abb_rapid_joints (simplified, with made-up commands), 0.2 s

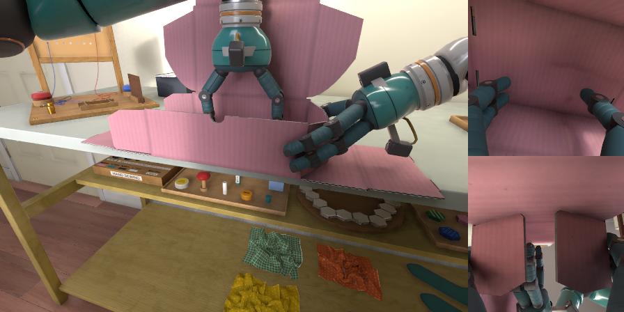R joints 73 49 -48 95 -72 48 37, 518 28 817, -1 87 -50, -100 -2 -1, 126, tips 0 -92 134, 12 78 143, -12 80 141. L joints 86 45 -44 95 -111 105 158, 549 125 818, 5 0 -100, -14 99 -1, 92, tips 0 54 146, 12 -53 147, -12 -57 146. Torso joints 380. Base. Head 17 25. Camera 183 27 935, 86 26 -43, 29 -96 0
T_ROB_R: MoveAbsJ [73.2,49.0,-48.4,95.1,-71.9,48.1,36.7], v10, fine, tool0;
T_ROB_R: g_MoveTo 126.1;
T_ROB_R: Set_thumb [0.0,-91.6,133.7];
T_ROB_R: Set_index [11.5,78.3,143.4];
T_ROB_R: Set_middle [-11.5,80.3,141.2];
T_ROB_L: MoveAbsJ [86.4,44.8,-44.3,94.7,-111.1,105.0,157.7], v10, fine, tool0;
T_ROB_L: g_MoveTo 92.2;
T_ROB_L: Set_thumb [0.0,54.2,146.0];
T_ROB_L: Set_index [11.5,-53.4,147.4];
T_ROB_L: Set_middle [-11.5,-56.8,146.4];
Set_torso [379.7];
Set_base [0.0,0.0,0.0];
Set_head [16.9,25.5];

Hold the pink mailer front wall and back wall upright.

T_ROB_R: MoveAbsJ [73.2,48.6,-48.4,94.2,-71.3,48.7,36.2], v20, fine, tool0;
T_ROB_R: Set_thumb [0.0,-86.1,136.9];
T_ROB_R: Set_index [11.5,67.5,147.8];
T_ROB_R: Set_middle [-11.5,78.5,142.1];
T_ROB_L: MoveAbsJ [89.0,50.6,-46.5,98.6,-105.6,102.8,151.4], v200, fine, tool0;
T_ROB_L: g_MoveTo 74.9;
T_ROB_L: Set_thumb [0.0,46.2,145.0];
T_ROB_L: Set_index [11.5,-43.4,146.4];
T_ROB_L: Set_middle [-11.5,-43.8,146.4];
Set_base [-0.3,-0.1,0.0];
Set_head [16.8,25.5];
